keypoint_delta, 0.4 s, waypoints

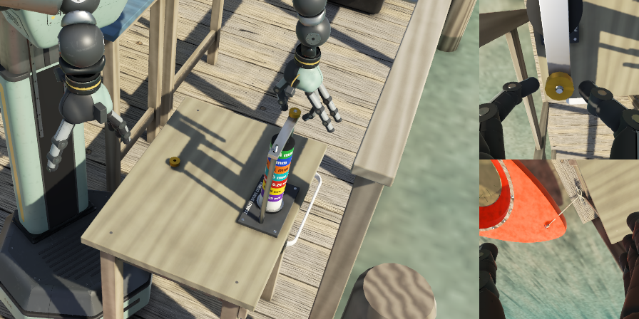R -185 902 929, 0 100 0, 72 0 69, 126, tips 0 -75 145, 23 74 147, 0 74 147, -23 74 147. L 257 1051 1267, 1 100 0, -86 0 50, 40, tips 0 30 145, 23 -103 129, 0 -28 147, -23 -102 130. Base. Camera 1334, 8 70 71, 99 -11 0

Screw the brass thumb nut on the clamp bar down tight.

R500500500500499500500499500 L500500500505500497494500504t500496500i500500500m500504500r500500500 B500500500
